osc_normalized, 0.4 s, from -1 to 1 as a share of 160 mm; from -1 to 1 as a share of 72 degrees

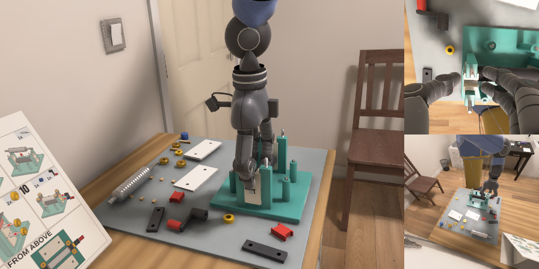R 723 33 100, -1 -3 -100, -38 -92 3, 35, tips 0 -30 177, 15 28 178, -15 28 178. Camera 778 612 429, 7 -92 -38, -100 -4 -8

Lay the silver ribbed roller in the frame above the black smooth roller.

[0.104, -0.038, 0.303, 0.001, -0.005, -0.106, 0.35, 0.000, -0.047, 0.000, 0.000, 0.046, 0.000, 0.000, 0.046, 0.000]
